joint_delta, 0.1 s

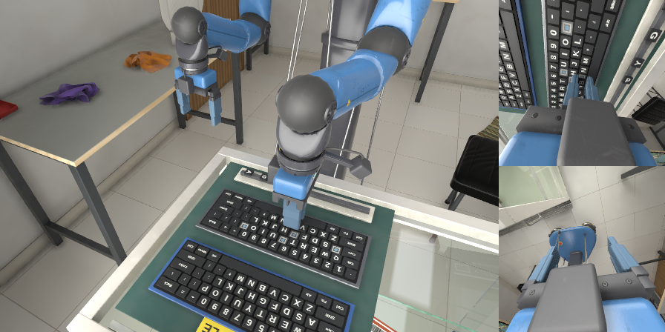R joints -6 3 112 0 -114 6, 437 -175 1017, 1 0 -100, 0 -100 0, 94. L joints -2 32 72 0 -104 -79, 622 201 1033, 0 0 -100, -99 -16 0, 15. Torso joints 837. Base. Camera 978 360 1485, -62 -44 -66, -56 83 -2

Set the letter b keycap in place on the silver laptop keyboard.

L500499501500500500498 B500500500
